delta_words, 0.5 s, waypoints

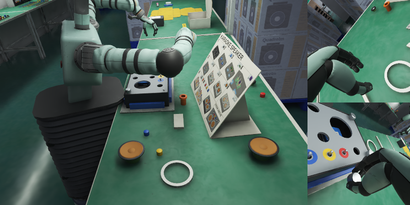R 52 499 1063, 2 100 3, -46 -2 89, 17, tips 14 23 104, 18 52 105, 3 53 105. L -61 435 1451, 0 100 -1, -99 0 13, 34, tips 12 -16 104, 18 -62 105, 4 -63 106. Base. Camera 612, -5 54 84, 100 9 0

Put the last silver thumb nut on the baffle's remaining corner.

R left 1 up 1 near 4 tipaway 0 close 15t501513496i499492498m500495498 L left 2 up 3 near 4 open 1t500500500i500500500m500500500 B443426500
